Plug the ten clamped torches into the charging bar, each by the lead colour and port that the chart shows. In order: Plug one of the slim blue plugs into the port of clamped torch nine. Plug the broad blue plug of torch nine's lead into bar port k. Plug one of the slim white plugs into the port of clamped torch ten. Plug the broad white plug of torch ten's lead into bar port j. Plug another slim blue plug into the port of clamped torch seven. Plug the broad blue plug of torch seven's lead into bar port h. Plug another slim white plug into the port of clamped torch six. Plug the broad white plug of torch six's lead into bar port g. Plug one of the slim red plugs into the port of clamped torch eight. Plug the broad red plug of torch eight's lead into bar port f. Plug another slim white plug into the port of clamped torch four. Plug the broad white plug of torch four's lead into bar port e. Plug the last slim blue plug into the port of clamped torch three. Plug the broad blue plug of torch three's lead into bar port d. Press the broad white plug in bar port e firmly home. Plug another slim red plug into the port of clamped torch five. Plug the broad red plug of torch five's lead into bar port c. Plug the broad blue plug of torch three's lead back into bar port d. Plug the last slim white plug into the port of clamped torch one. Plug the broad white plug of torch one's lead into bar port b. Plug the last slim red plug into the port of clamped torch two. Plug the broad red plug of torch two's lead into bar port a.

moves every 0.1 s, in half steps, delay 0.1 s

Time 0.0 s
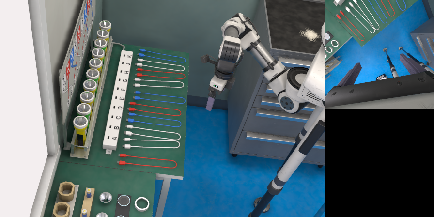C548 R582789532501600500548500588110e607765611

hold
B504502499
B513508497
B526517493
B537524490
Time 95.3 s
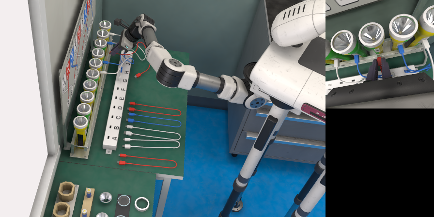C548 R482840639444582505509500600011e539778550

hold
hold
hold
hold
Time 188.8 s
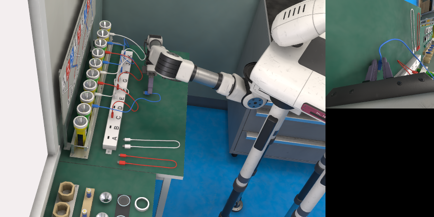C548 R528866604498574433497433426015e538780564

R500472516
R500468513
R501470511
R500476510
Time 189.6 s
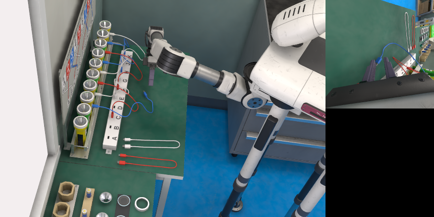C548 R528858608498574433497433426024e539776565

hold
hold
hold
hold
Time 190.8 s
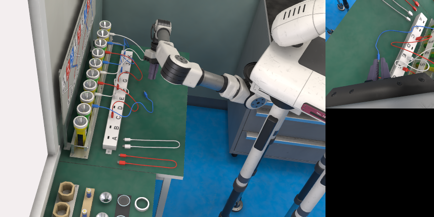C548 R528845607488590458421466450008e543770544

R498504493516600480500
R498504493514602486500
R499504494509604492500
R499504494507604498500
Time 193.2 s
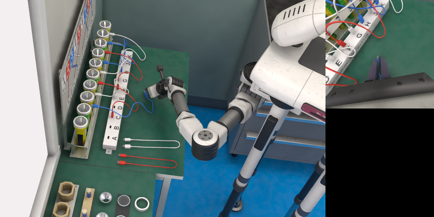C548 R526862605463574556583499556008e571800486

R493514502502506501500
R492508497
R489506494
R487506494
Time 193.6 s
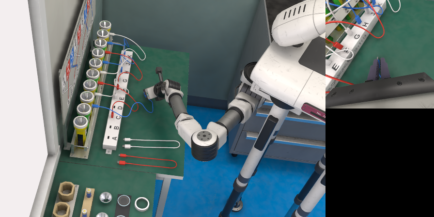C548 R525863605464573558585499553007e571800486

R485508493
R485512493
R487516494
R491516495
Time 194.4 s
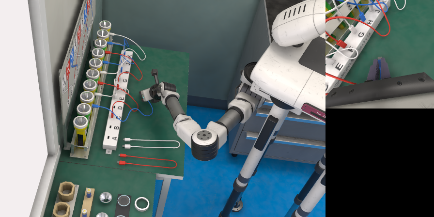C548 R521865603464573558585499553008e571800486

hold
R497506498
R496504499497500500508
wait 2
R498504499
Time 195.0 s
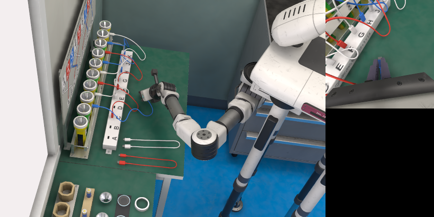C548 R520865603464574558585500553016e570799486

hold
hold
hold
R501506498
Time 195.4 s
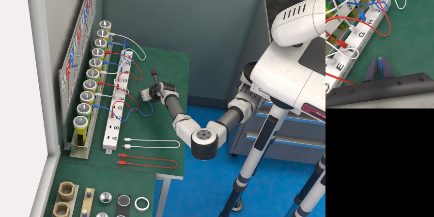C548 R520865603464574558585500553016e570799486

R501510498
R500512497
R501516496
hold
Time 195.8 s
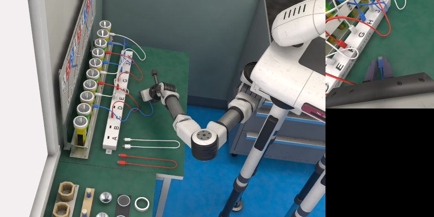C548 R520865603464573558585500553016e571799486

R501516496497498498500
hold
hold
hold
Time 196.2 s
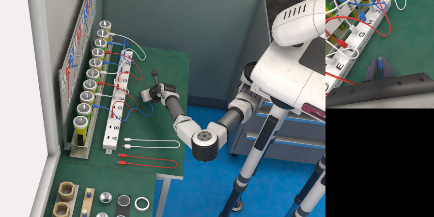C548 R520865603464572558585499553016e571800486

R501514498
R503514500
R506514499
hold
R501514498
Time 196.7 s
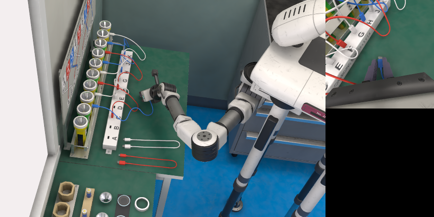C548 R521865603464573558585499553017e571801486

hold
hold
hold
hold
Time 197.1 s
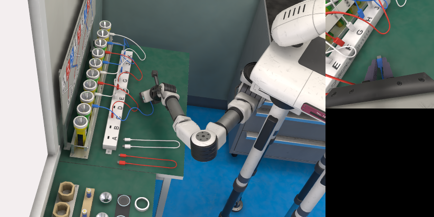C548 R521867603464574557584500554016e570801486

R500500500500500500492
R500500500500500500492
R500500500500500500492
hold
R500490500
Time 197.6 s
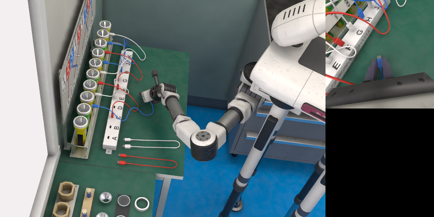C548 R521867603464574557584500554015e570801486

R500472500
R500460500
R500460500
R500470500
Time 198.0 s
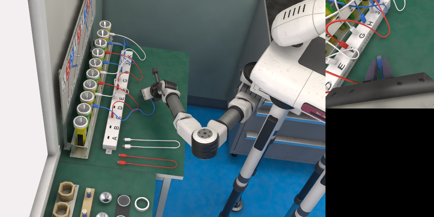C548 R521862603464574557584500554015e571796486

hold
hold
hold
hold
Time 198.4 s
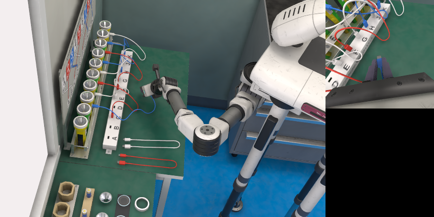C548 R521858603464574557584500554015e571793486

R502478494506484489500
R504454488513464480500e518502486
R505438484519444469500e520504485
R503434480527428460500
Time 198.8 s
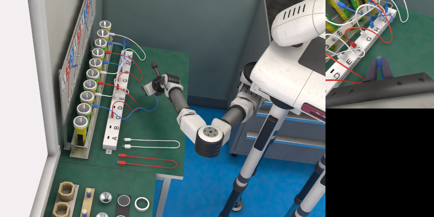C548 R522849601461575554567483572015e574793484

R499450482531418458500
R494470488533414458500
R492482491537414460500
R492486491537412463500
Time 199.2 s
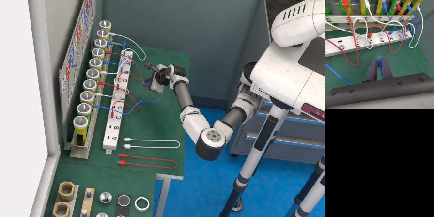C548 R521841598455576546512454588015e575795483

R490486490539412467500
R489486491542412469500e478542515
R489488491544412473500
R490488490545412475500
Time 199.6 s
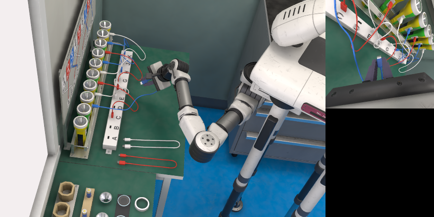C548 R519838595446576536447436556015e571802486

R490488490549412477500
R489488489550412481500
R482490484551412484500
R475494477554414486500
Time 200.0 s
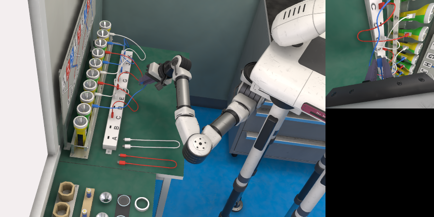C548 R516836593438575525421440485015e566811490

R465500467557416489500
R458502462557416492500
R454502458559416496500e506574518
R454504458558420497500e508576522
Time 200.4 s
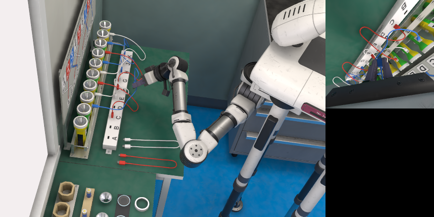C548 R508835585432571515449468420015e566824493

R460504463550434501500e509556517
R471504472539450503500e507514501
R484502485522472502500e503492492
hold
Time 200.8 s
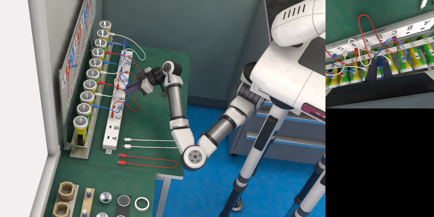C548 R500836578427568507491501400015e568834495

R500500500
hold
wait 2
R480506497
R461516492
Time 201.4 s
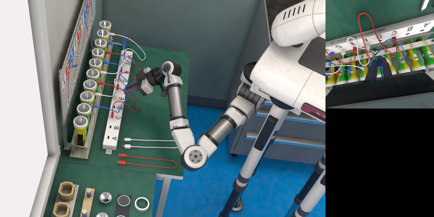C548 R500836578427568507491501400015e568834495

R453530491
R459540493
R474546495
R488550496
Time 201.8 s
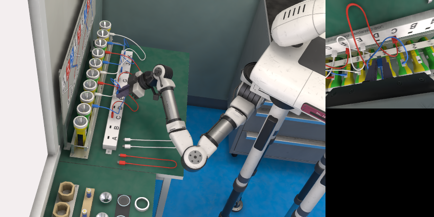C548 R491844577427568507491501400015e569838496

R497548498
R498540499499498502500
R500522500
R500508500
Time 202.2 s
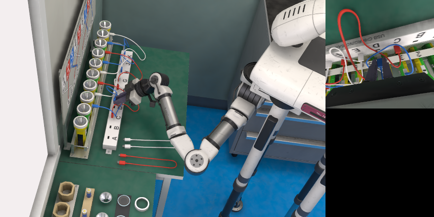C548 R490853576426567506492500400015e572842496

hold
hold
R500504500501500498500
R500508500
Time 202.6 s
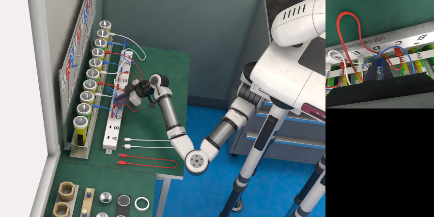C548 R490853576426567506492500400015e572842496

R500510500501500498500
R500510500
R500510500
R500512500
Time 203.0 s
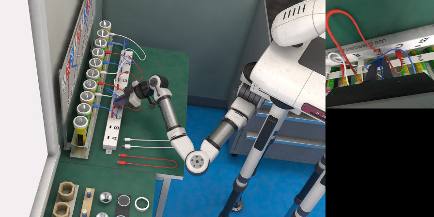C548 R490855576427568507492501400015e573843496

R500514500
R500516500
R499518502
R497520500
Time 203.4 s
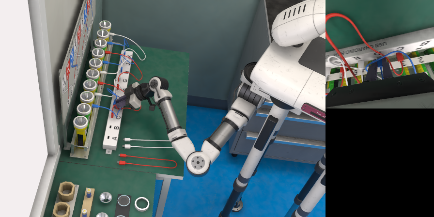C548 R490857576426567507492501400015e574845496

R497522500
R497522500
R497516500
hold
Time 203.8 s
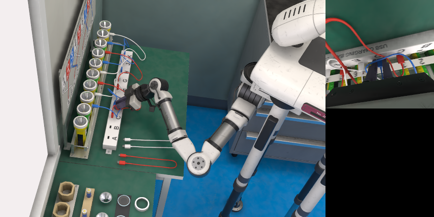C548 R490859576426567507492501400015e575846496

R499506502
R500498500
hold
R500496500
hold
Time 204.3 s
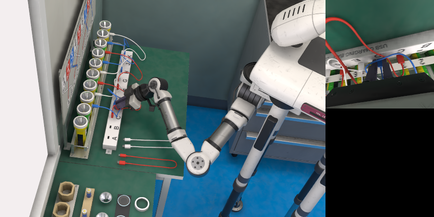C548 R490859576427568507492501400015e574845496

hold
R500496500500500500513
hold
hold
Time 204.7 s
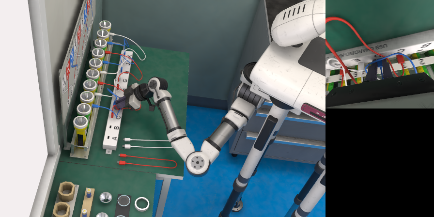C548 R490859576428569506492501400015e574845496

hold
hold
hold
R510496500
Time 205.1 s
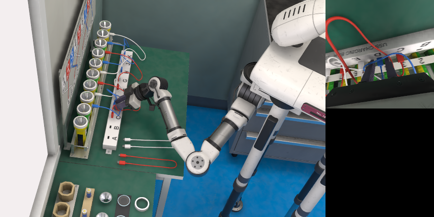C548 R490858576427568507492501400028e574845496

R524480499
R541462497
R553452494496504499500
R549446483477518500500
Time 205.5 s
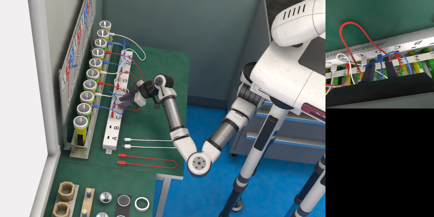C548 R498851575427568507491500400028e575842494

R533448468453542498500
R521460458436560498500
R514478453428568497500
R512494453428570497500
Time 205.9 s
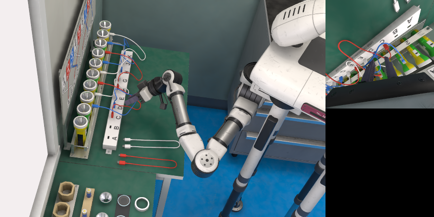C548 R503842567430571505454459421028e578822483

R512500453430570496500
R512500453431570494500
R512500453431572494500
R512502453432574495500
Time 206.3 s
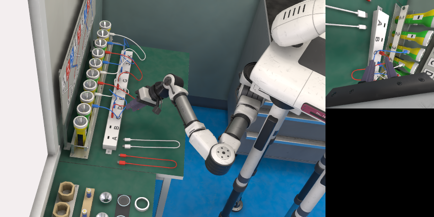C548 R506842558433574503427436476028e585807477

R512500453434574494500
R512500453434574494500
R510500455435576492500
R512508456435576492500
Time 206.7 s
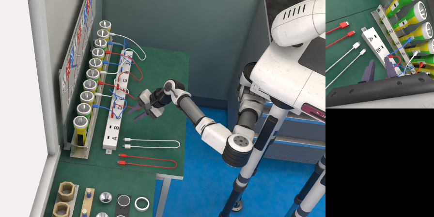C548 R508843547438578501436449557028e598784474

R511518457436576490500
R509540466441572491500e513486500
R505566481449564493500e494516495
R502574491462550493500e479516501
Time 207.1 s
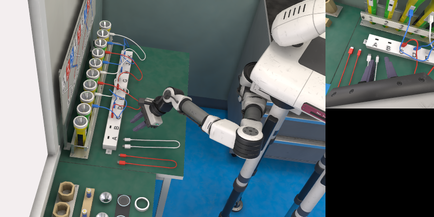C548 R510852540441581498477486596028e601778474

R501560496474534495500
R501536498485520496500
R502516501
hold
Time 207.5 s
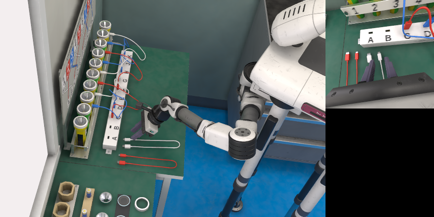C548 R510860539443582498495499600028e598779475

hold
hold
R490510500499500502500
R481520498500500503500
R480524500
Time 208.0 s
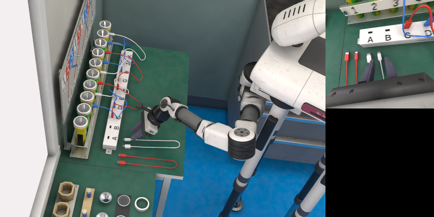C548 R510861539443582497495500600028e597780475

R483522499
R487520500
R490518500
R496510499
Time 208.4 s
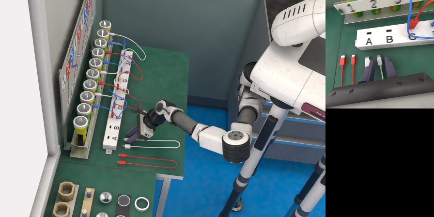C548 R506867539442582498494499600028e593785475

hold
R500500500499500502472
hold
hold
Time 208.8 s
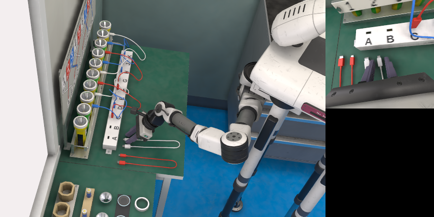C548 R505868539442581497495499600028e593786475

hold
hold
hold
hold
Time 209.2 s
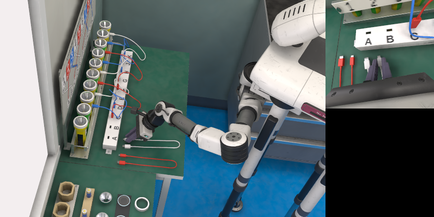C548 R505868539442581497495499600012e593786475

hold
R500498500
R500484500
R503468500
R504462501
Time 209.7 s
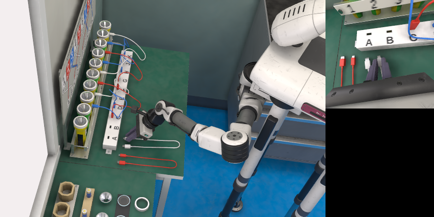C548 R505865539442581497494499600011e593785475

R504468501
R503482500
R500494500
hold
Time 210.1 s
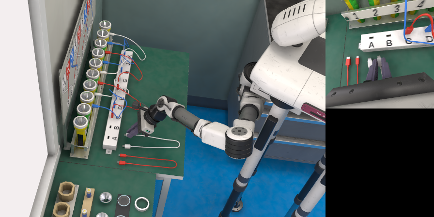C548 R506860539442581497495499600011e595779476

hold
R498478503502482497500
R492454507502462494500
R486430512501442496500e438486533
R479416514498430499500e421492542
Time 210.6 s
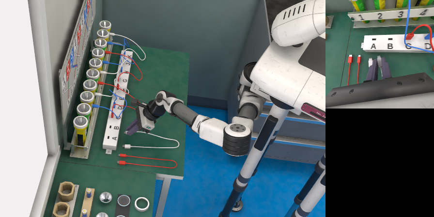C548 R505853540445583487475499597011e588776480

R459418511497432500500e413484556
R433430504498442503500e413504556
R418452491498460503500e428520546
R412474476499476502500
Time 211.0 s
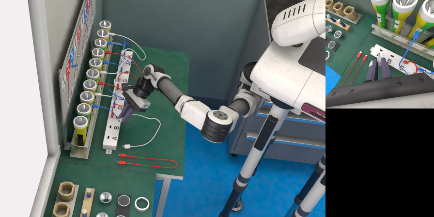C548 R496838541455582465437499578011e574776489

R426494449500492500500
R445506428501510498500
R462514435502542497500
R476518456505574494500
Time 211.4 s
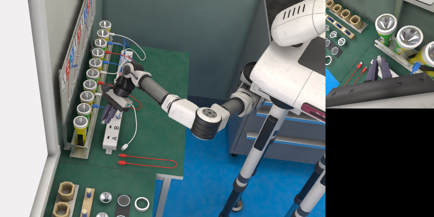C548 R479836530458583463434500575011e572780489

R484516475503590500500
R485512483502590507500
R480510490501572508500e546532467
R475506496499550507500e520526485
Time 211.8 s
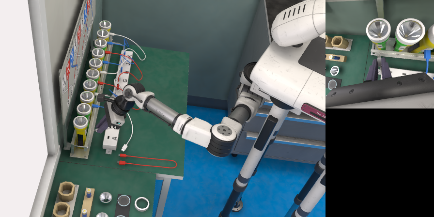C548 R475839525445583496491499600011e585787478

R483504499499528504500e505518494
hold
hold
hold
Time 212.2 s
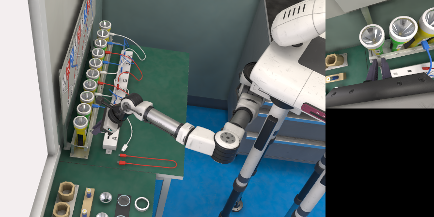C548 R472839524443582506509499600011e586790478

hold
hold
hold
hold
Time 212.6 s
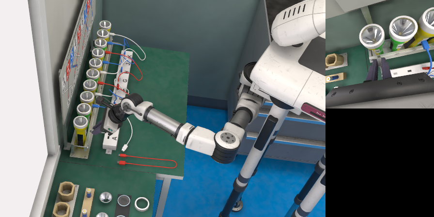C548 R472840524443582506509499600011e586790478

hold
hold
hold
hold
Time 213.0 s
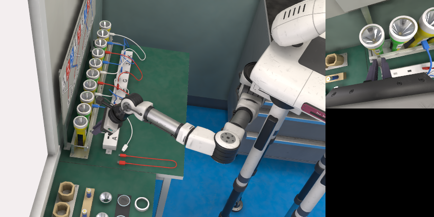C548 R472840524443582506509499600011e586790478

hold
hold
hold
hold
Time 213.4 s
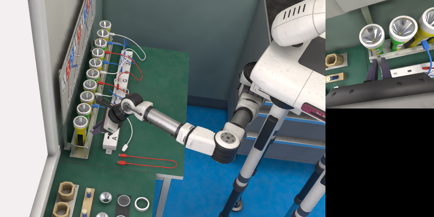C548 R472840524443582506509499600011e586790478

hold
hold
hold
hold
